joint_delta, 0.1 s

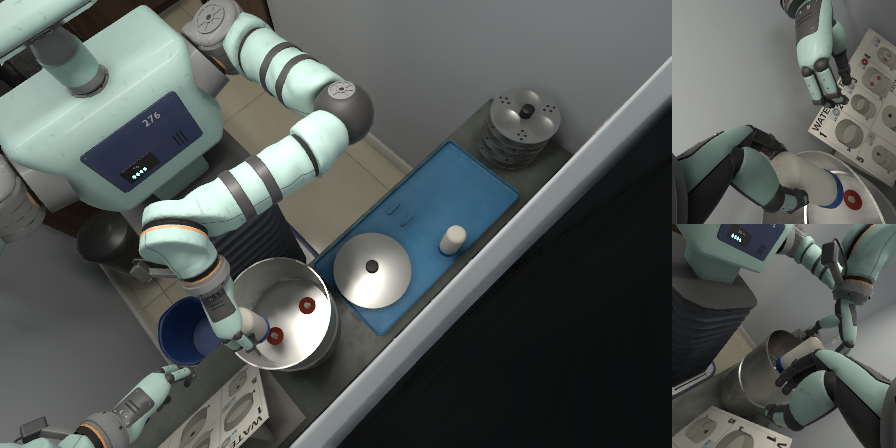R joints 93 77 -85 98 163 -82 -46, 430 -220 379, 0 0 -100, -17 99 0, 24, tips 13 21 104, 18 58 105, 3 58 106. L joints 96 26 -66 102 97 -108 112, 428 -83 391, -1 1 -100, -96 28 1, 40, tips 12 -12 104, 18 -64 105, 3 -65 105. Torso joints 372. Base. Camera 611 15 989, -31 20 -93, 68 73 -7

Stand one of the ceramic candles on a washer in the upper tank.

R499501500501500501498501t501500500i500500500m500500500 L492497495501487506500485t503478496i499513497m500508498 B500500500
